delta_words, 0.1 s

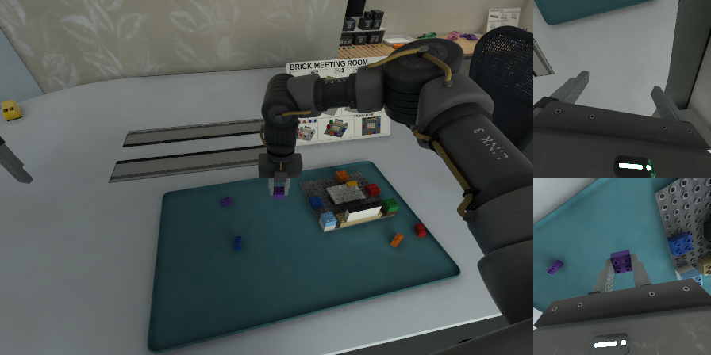R 35 517 476, 0 100 0, 100 0 0, 30. L -409 275 225, 0 100 0, -19 0 -98, 110. Base. Camera 582, 0 70 72, 100 0 0

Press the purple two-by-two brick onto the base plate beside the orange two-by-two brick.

R right 53 up 3 away 30 ccw 4 close 30 L right 1 away 1 tipaway 0 B500500500
